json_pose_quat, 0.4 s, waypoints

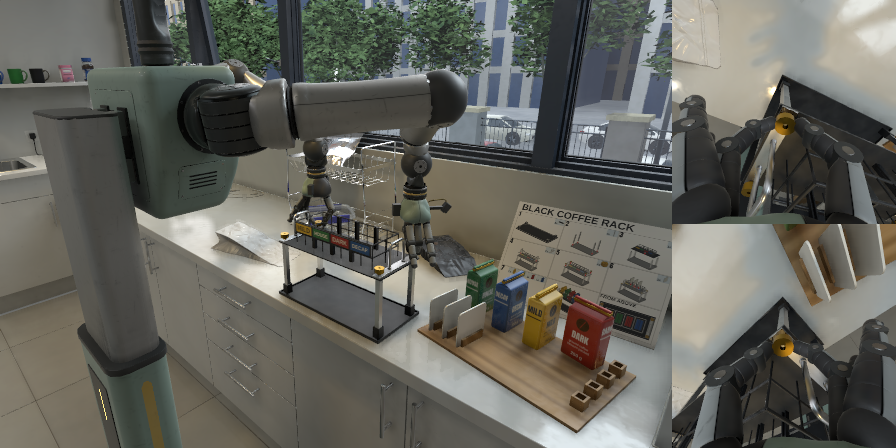R 548 -278 206, 0 0 -100, -59 -81 0, 19, tips 0 -20 145, 23 90 139, 0 16 146, -23 87 141. L 537 80 206, 1 0 -100, 38 -92 0, 18, tips 0 20 144, 23 -90 139, 0 -15 146, -23 -90 139. Base. Camera -325 -874 661, 66 67 -34, 71 -71 -2
{"right": {"position": [0.548, -0.278, 0.206], "rotation": [0.001, -0.951, 0.308, 0.001], "gripper": 0.019, "thumb": [0.000, -0.020, 0.145], "index": [0.023, 0.090, 0.139], "middle": [0.000, 0.016, 0.146], "ring": [-0.023, 0.087, 0.141]}, "left": {"position": [0.537, 0.080, 0.206], "rotation": [0.001, -0.981, -0.195, -0.004], "gripper": 0.018, "thumb": [0.000, 0.020, 0.144], "index": [0.023, -0.090, 0.139], "middle": [0.000, -0.015, 0.146], "ring": [-0.023, -0.090, 0.139]}, "base": [0.000, 0.000, 0.000]}

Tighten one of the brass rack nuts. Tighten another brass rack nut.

{"right": {"position": [0.547, -0.279, 0.206], "rotation": [0.000, -0.938, 0.347, -0.002], "gripper": 0.021, "thumb": [0.000, -0.022, 0.145], "index": [0.023, 0.092, 0.137], "middle": [0.000, 0.018, 0.146], "ring": [-0.023, 0.093, 0.137]}, "left": {"position": [0.536, 0.079, 0.206], "rotation": [0.000, -0.988, -0.152, 0.000], "gripper": 0.019, "thumb": [0.000, 0.021, 0.144], "index": [0.023, -0.093, 0.137], "middle": [0.000, -0.016, 0.145], "ring": [-0.023, -0.091, 0.139]}}
